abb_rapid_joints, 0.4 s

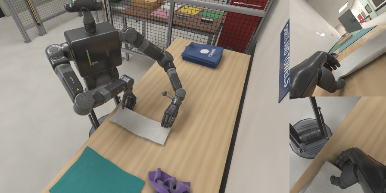R joints 68 -1 -104 105 64 -82 -10, 227 61 830, 29 -50 -82, -41 71 -57, 38, tips 15 20 124, 21 74 125, 4 73 125, -12 73 122, -28 75 109. L joints 25 48 -42 78 135 -41 -93, 491 212 831, 29 -50 -81, -41 70 -58, 38, tips 15 -20 124, 21 -73 125, 4 -73 125, -13 -74 121, -28 -75 109. Torso joints 343. Base. Camera 986 -229 1761, -60 35 -72, 51 86 0
T_ROB_R: MoveAbsJ [67.6,-1.0,-103.9,105.0,64.4,-82.0,-10.0], vmax, fine, tool0;
T_ROB_R: g_MoveTo 37.8;
T_ROB_R: Set_thumb [15.3,20.4,124.4];
T_ROB_R: Set_index [21.0,73.5,125.0];
T_ROB_R: Set_middle [3.9,73.1,125.1];
T_ROB_R: Set_ring [-12.4,73.3,122.0];
T_ROB_R: Set_little [-27.8,75.4,109.2];
T_ROB_L: MoveAbsJ [25.5,48.1,-42.0,77.9,134.8,-41.1,-93.2], vmax, fine, tool0;
T_ROB_L: g_MoveTo 38.1;
T_ROB_L: Set_thumb [15.1,-20.0,124.1];
T_ROB_L: Set_index [21.0,-73.2,125.5];
T_ROB_L: Set_middle [3.7,-73.0,125.1];
T_ROB_L: Set_ring [-12.7,-73.6,121.2];
T_ROB_L: Set_little [-27.8,-75.1,109.2];
Set_torso [342.5];
Set_base [0.0,0.0,0.0];

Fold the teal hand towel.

T_ROB_R: MoveAbsJ [65.7,-1.7,-99.3,106.0,64.2,-87.1,-10.2], vmax, fine, tool0;
T_ROB_R: g_MoveTo 37.6;
T_ROB_R: Set_thumb [15.2,19.9,124.2];
T_ROB_R: Set_index [21.1,73.6,125.1];
T_ROB_R: Set_middle [3.9,73.5,125.2];
T_ROB_R: Set_ring [-12.8,73.2,121.9];
T_ROB_R: Set_little [-27.8,76.1,109.5];
T_ROB_L: MoveAbsJ [25.6,51.4,-42.0,81.7,134.9,-40.3,-90.6], vmax, fine, tool0;
T_ROB_L: g_MoveTo 38.3;
T_ROB_L: Set_thumb [15.0,-19.9,124.0];
T_ROB_L: Set_index [20.9,-73.0,125.4];
T_ROB_L: Set_middle [3.5,-73.7,125.0];
T_ROB_L: Set_ring [-12.6,-73.7,121.2];
T_ROB_L: Set_little [-27.7,-75.2,109.1];
Set_base [-0.1,-0.2,0.0];
